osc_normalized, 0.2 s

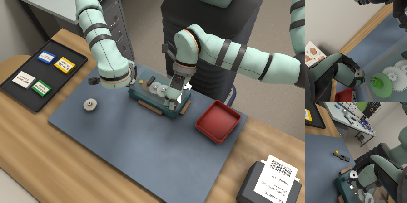R 431 -80 918, 1 0 -100, -92 -39 -1, 20, tips 14 23 104, 18 55 105, 3 55 105. L 430 89 919, -1 -1 -100, -99 -15 1, 20, tips 13 -22 104, 18 -56 105, 3 -54 105. Base. Camera 734 285 1558, -37 -34 -86, -55 83 -10

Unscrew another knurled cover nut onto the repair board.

[-0.002, 0.003, 0.002, -0.001, 0.010, 0.224, 0.87, 0.000, 0.000, 0.000, 0.001, -0.008, -0.001, 0.000, 0.000, 0.000, 0.001, 0.000, 0.003, 0.002, -0.005, 0.222, 0.86, 0.000, 0.000, 0.000, 0.000, 0.000, 0.000, 0.000, 0.000, 0.000, 0.000, 0.000, 0.000]
